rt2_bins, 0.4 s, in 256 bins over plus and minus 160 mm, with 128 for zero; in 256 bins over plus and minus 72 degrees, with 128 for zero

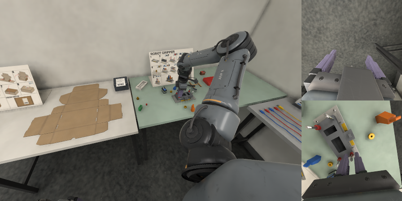R 16 -770 870, 0 0 -100, -8 100 0, 20. L 488 -49 775, 0 0 -100, 0 -100 0, 94. Base. Head -84 44. Camera 169 -82 1447, 8 -72 -69, -99 -10 0

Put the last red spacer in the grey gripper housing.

0 163 139 157 128 128 128 200 128 128 128 128 128 128 0 128 128 128 128 128
